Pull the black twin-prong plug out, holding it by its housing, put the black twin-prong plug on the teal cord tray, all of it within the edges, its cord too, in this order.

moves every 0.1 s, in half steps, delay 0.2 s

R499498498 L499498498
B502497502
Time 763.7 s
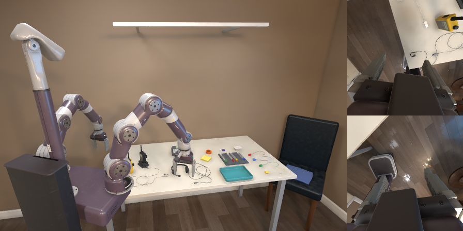C519 R511664477499600500596501472094e472553454 L359669564500600500596500472094e352564514

B507490506
B514481512
B521473517
L508500502 B526465522
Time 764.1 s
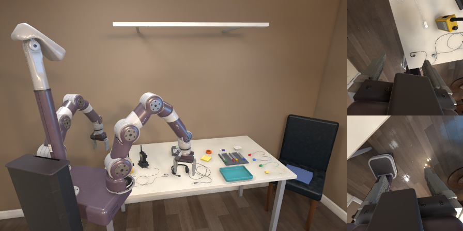C519 R512663479500600500596500474094e475553455 L360669565500600500596500474094e354564515

B531458527
B536453530
B538450531
B539449532
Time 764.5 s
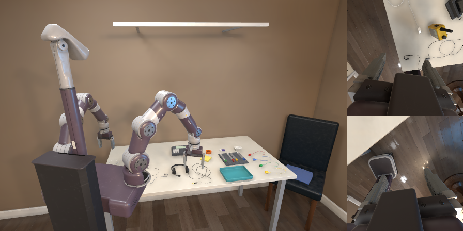C519 R526663494500600500598500479094e490553468 L368669569500600500598500480094e365564519

B539449533
B537451532
B534455529
B529461525
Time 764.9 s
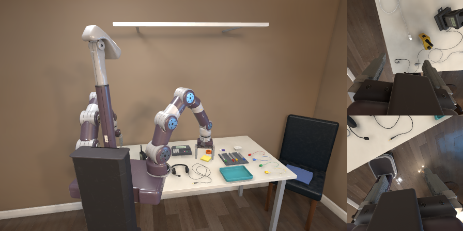C519 R548664521499600500600501490094e512553489 L383669579500600500600500491094e382564527

B524468520
B519475515
B511485510
B504494504
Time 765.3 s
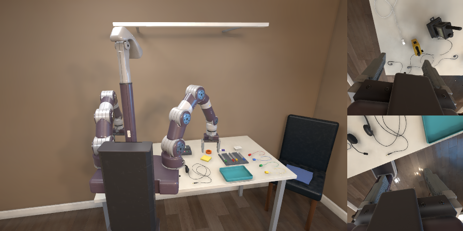C519 R559664538499600500600501497094e527553506 L390669585500600500600500497094e395564535

hold
hold
hold
hold
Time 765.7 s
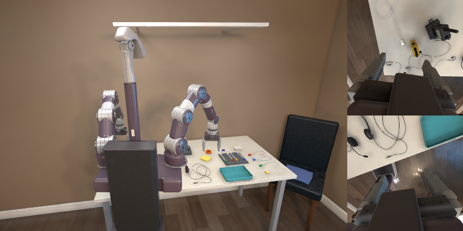C519 R561663542500600500600500499094e530553510 L391669587500600500600500499094e398564536

hold
hold
hold
hold
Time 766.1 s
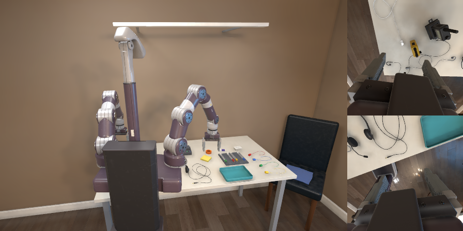C519 R561664543499600500600501499094e530553510 L392670587500600500600500499094e398564537

R497494499 L499494498
R500482500e501484502 L499482498e501484502
R499466498e501466502 L499466498e501468502
R499452496e500456500 L499454498e500458500
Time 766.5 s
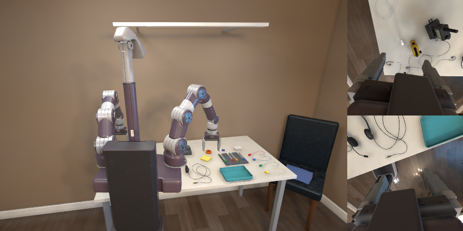C519 R561663543499600500600501499094e530553510 L392669587500600500600500499094e398564536

R499444496e497454497 L499446498e501454497
R499450498e497456499 L497450499e500456500
R499456498e501460502 L497456499e500458500
R497460499e501462502 L499460498e501462502
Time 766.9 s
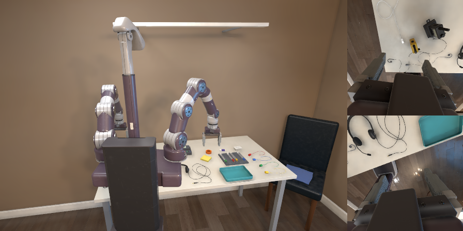C519 R561652543500600500600500499094e530544510 L392658587500600500600500499094e398555536

R499468498e504466505 L499468498e499466504
R499484498e506478506 L499484496e500480506
hold
hold
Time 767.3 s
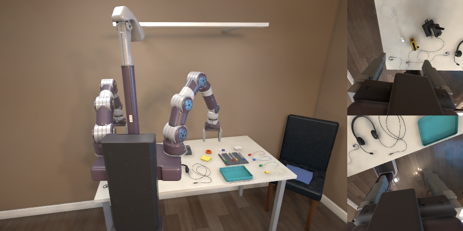C519 R561645543499600500600501499094e530535510 L392651587500600500600500499094e398547536

hold
hold
R478502505503496501460 L494498494
R455510516505492503460 L489498487
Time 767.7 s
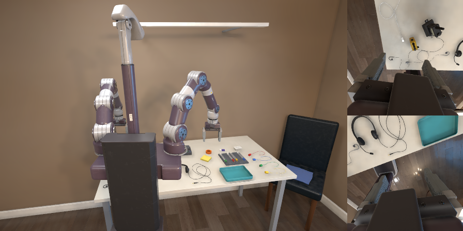C519 R561645543499600500600501499094e530535510 L392651587500600500600500499094e398546537

R433516526509490501467 L480498477
R418520532511486503500 L469498468
R408522535512484505500 L459498456
R403522537513484507500 L452500448
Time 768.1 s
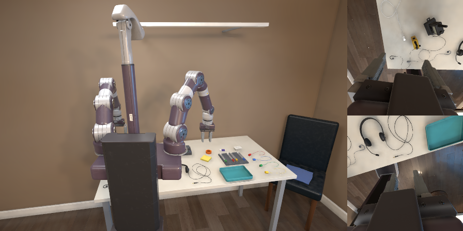C519 R553647547499600503600501504041e527534512 L390651584500600500600500499094e397545535

R401524538513484507500 L446498442
R401524538514482506500 L441498435
R401524540514482506500 L435498428
R401524540513484507500 L432498423
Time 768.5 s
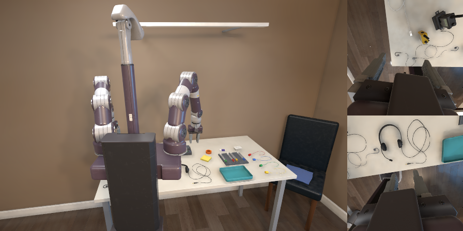C519 R529654556494599512598504518041e520536518 L378651572500600501600500499094e392541529

R401522538513484507500 L429498422
R401522538514482506500 L428498420
R401522540515482508500 L428498420
R401520540515484508500 L432498423
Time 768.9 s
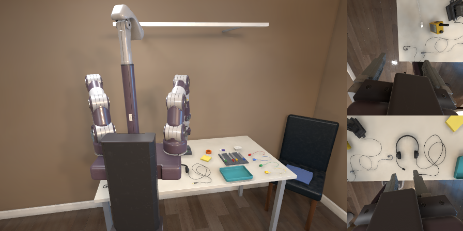C519 R508660565490598519595504530041e510541523 L363651556500600501600500499094e384538521

R403520539514484506500 L435498428
R403522539513482507500 L441498433
R401522538513482507500 L448498441
R403522537514482506500 L455498449
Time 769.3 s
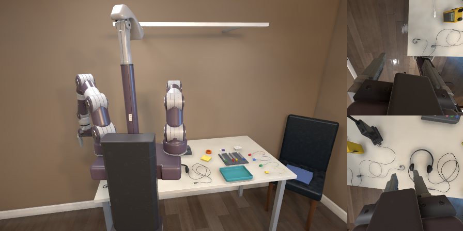C519 R487666573484595527591504542041e499549525 L348651540500600501600500499094e376536512

R403520539515482508500 L464498459
R405520539513484508500 L473498467
R408526535513484507500 L483498478
R412532534514482506500 L492498488
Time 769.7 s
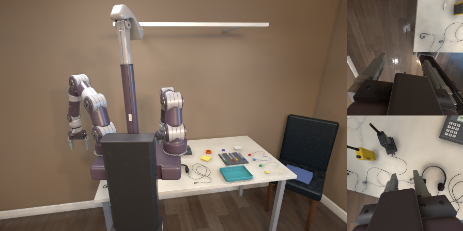C519 R465671582476592532584503554041e489559526 L338651530500600501600500499094e371536506

R424540532513484507500
R438548528510488505500
R453558523508492504500
R464566520
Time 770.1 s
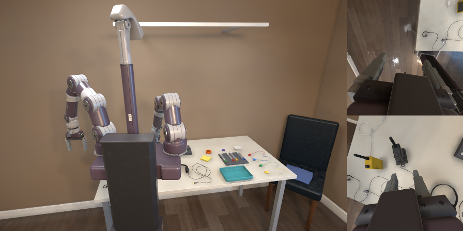C519 R447680590469588536577501564041e481572529 L336651528500600500600500499094e369536505

R476570516
R483570512 L501498497
R490556509
R497540505
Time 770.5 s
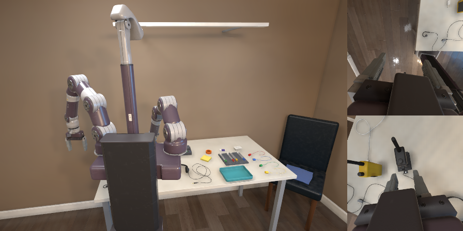C519 R440696594468587537575500566041e476589533 L336651528500600500600500499094e369536505

R501520502
hold
hold
hold
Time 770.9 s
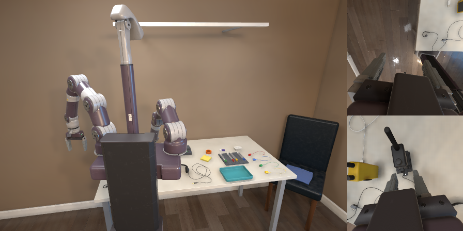C519 R439704595468587537575500566041e475599534 L336651528500600500600500499094e369536505

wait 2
L503496497
R503496497
L503496497
hold
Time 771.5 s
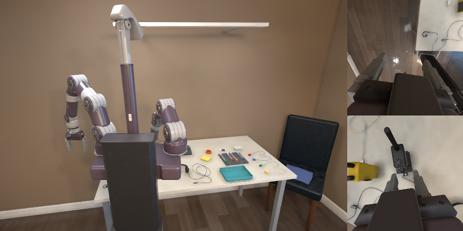C519 R439704595467587538576500566041e475599534 L336651528500600500600500499094e369536505

hold
hold
R499508498
R496520499
R493528498
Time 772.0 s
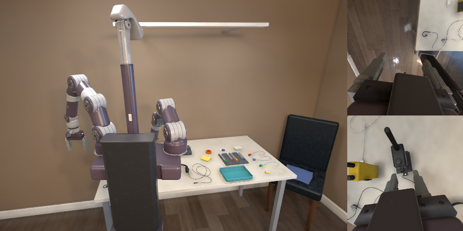C519 R439703595467587538576500566041e475599534 L336651528500600500600500499094e370536505

R491528499
R493524498
R495518497
R499510498501500502500 L503498497
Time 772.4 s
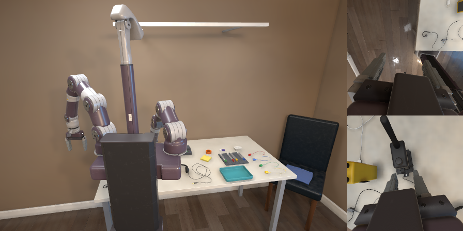C519 R437709595468587537576500566041e474605534 L336651528500600500600500499094e370536505

hold
hold
hold
R501498497502500499460
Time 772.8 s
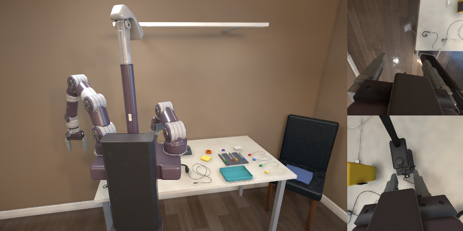C519 R436712595467587537576500566041e474608534 L337651528500600500600500499094e370536505

hold
hold
hold
hold
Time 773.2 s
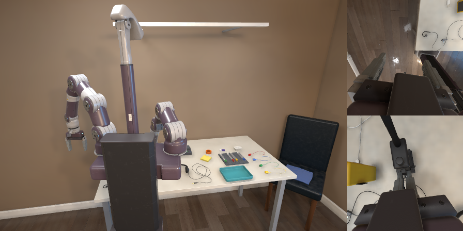C519 R436712595467586538576500566008e474608534 L337651528500600500600500499094e370536505

R506498494
R511498488
R517498482
R522498476
R523498474
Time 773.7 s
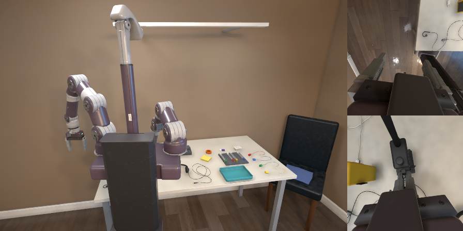C519 R436712595467586538575500566008e475608533 L336651528500600500600500499094e370536505

R517498480e505494494
R508498491e500496500
Re499498503
hold
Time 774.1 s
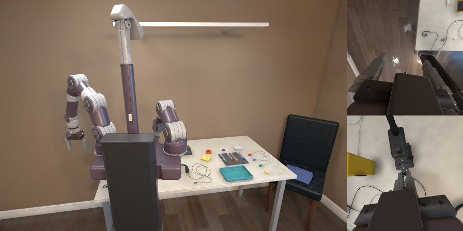C519 R440712591467586538576500565008e477607530 L337650527499600500600501499094e370536505

hold
hold
R506474494
R508448491
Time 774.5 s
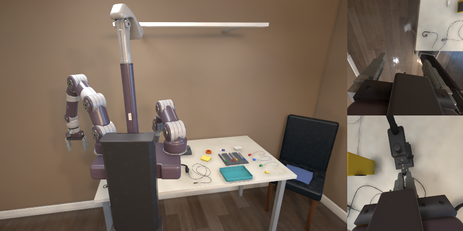C519 R440712591467587538576500566008e477607530 L336651528500600500600500499094e369536505

R508426487
R507410483498500501500
R504400480496500499500
R503398476494500495500
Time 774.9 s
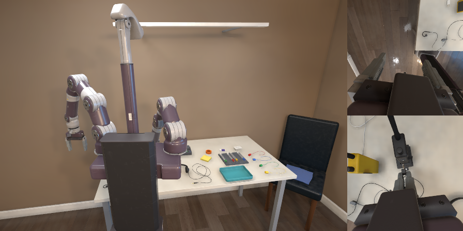C519 R441702590467586539576499565008e478598528 L337651528500600500600500499094e369536505

R498396473492502494500
R493396473490502495500
R493396471489502493500
R492402469491502492500
